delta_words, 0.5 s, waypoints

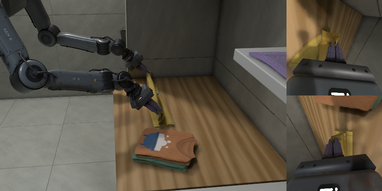R 65 603 1059, 72 69 8, -68 73 -8, 7. L 21 585 1445, 71 70 8, 69 -72 8, 6. Base. Camera 1484, 0 45 89, 100 0 0

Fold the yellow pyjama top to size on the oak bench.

R right 35 up 35 away 4 tipleft 4 open 1 L right 48 up 34 away 5 tipleft 4 close 1 B500500500
